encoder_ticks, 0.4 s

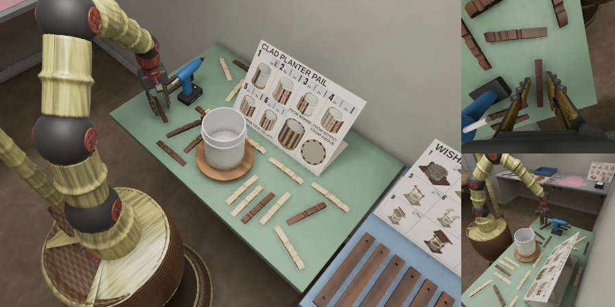R joints -36 14 24 103 0 40 -34, 451 307 52, 0 -1 -100, -94 34 0, 36. Torso joints 125. Base. Camera 23 -472 1001, 40 38 -83, 69 -72 0
1637,2205,2318,3220,2046,2498,1659,36,125,0,0,2048

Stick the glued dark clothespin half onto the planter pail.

1637,2221,2331,3217,2046,2473,1659,32,125,0,0,2048
